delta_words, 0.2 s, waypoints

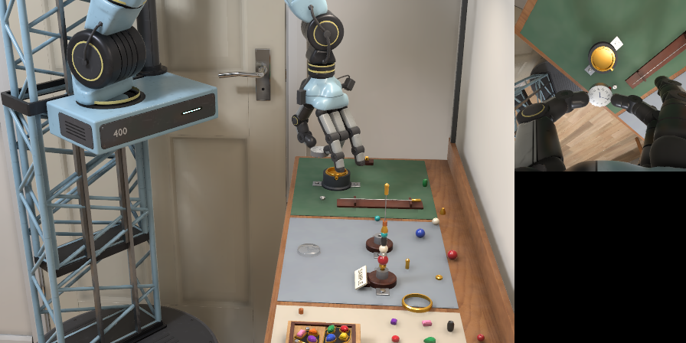R 132 662 1692, -1 100 -1, 60 0 -80, 34, tips 0 -30 158, 30 100 173, 0 27 160, -30 100 173. Camera 765, -1 39 92, 100 2 0

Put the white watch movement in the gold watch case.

R right 18 down 13 away 22 ccw 4 close 15t500502499i500500500m500496498r500500500
